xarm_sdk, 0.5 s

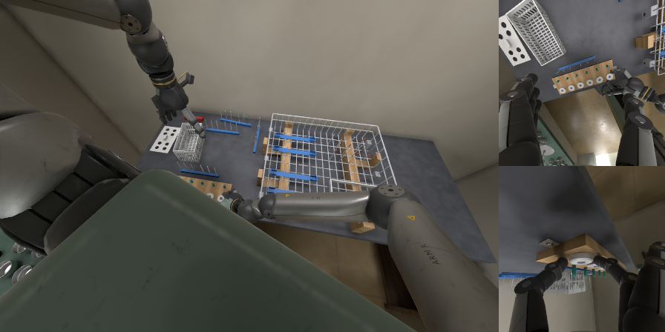R 270 284 33, 10 68 -73, -99 15 0, 39, tips 0 -31 145, 23 100 132, 0 26 146, -23 100 132. L 342 443 336, 0 0 -100, 0 -100 0, 126, tips 0 76 145, 23 -74 147, 0 -74 147, -23 -74 147. Base. Camera 112 40 736, 45 28 -85, 54 -84 0
right.set_servo_cartesian([269.8, 283.9, 33.3, 180.0, 43.5, -98.5])
right.set_gripper_position(265)
right.move_thumb(0.0, -31.1, 144.5)
right.move_index(23.0, 99.9, 131.6)
right.move_middle(0.0, 26.0, 146.3)
right.move_ring(-23.0, 99.9, 131.6)
left.set_servo_cartesian([342.3, 443.1, 336.5, 179.9, 0.1, 0.0])
left.set_gripper_position(850)
left.move_thumb(0.0, 75.7, 144.9)
left.move_index(23.0, -74.1, 146.5)
left.move_middle(0.0, -74.1, 146.5)
left.move_ring(-23.0, -74.1, 146.5)
base.move(0.0, 0.0, 0.0)

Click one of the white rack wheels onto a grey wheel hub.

right.set_servo_cartesian([269.1, 283.1, 31.6, 179.6, 43.3, -98.7])
right.set_gripper_position(144)
right.move_thumb(0.0, -23.7, 145.1)
right.move_index(23.0, 103.0, 128.8)
right.move_middle(0.0, 23.3, 146.1)
right.move_ring(-23.0, 103.0, 128.8)
left.set_servo_cartesian([342.6, 443.0, 336.4, 179.8, 0.1, 0.0])
base.move(0.0, -0.1, 0.0)
